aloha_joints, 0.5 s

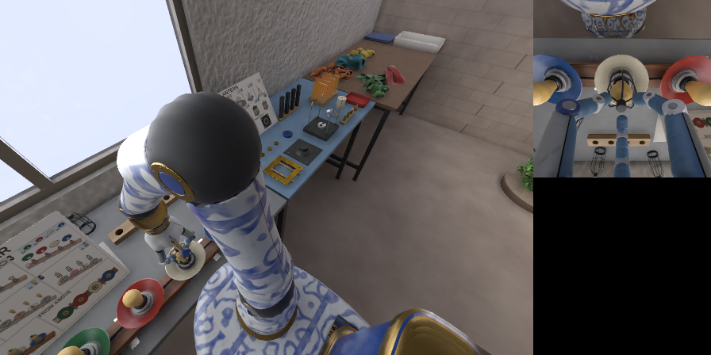R joints -6 4 5 138 -1 36 -48, 353 58 993, 4 0 -100, 50 86 2, 35, tips 0 -26 147, 22 13 146, -22 13 146. Torso joints 581. Base. Camera -12 90 1602, 40 -51 -76, -78 -62 0
[-0.112, 0.069, 0.088, 2.403, -0.015, 0.634, -0.831, 0.25, 0.000, -0.026, 0.147, 0.022, 0.013, 0.146, -0.022, 0.013, 0.146, 0.581, 0.000, 0.000, 0.000]

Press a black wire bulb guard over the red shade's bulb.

[-0.098, 0.024, 0.077, 2.363, -0.005, 0.717, -0.863, 0.25, 0.000, -0.025, 0.146, 0.022, 0.013, 0.146, -0.022, 0.013, 0.146, 0.581, 0.000, 0.000, 0.000]
